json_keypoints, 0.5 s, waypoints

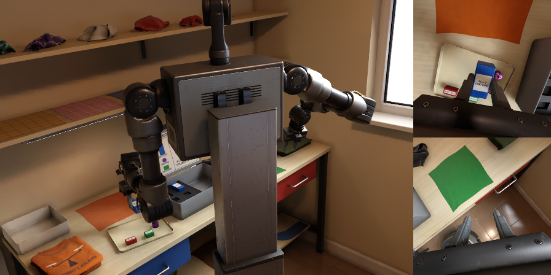R 428 -469 984, 43 0 -90, 0 -100 0, 46. L 389 298 887, 6 3 -100, 31 -95 -1, 34. Base. Camera -1118 421 1746, 89 -27 -36, -32 -95 -7
{"right": {"points": [376.5, -469.0, 1092.8, 427.8, -435.7, 984.4, 427.6, -502.2, 984.2]}, "left": {"points": [381.1, 294.2, 1006.3, 396.9, 271.7, 886.4, 380.2, 323.6, 886.8]}, "base": [0.0, 0.0, 0.000]}

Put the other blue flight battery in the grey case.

{"right": {"points": [376.5, -469.1, 1092.7, 427.9, -435.8, 984.3, 427.6, -502.3, 984.1]}, "left": {"points": [463.8, 172.1, 1034.5, 482.1, 154.0, 915.0, 464.9, 197.3, 914.9]}}
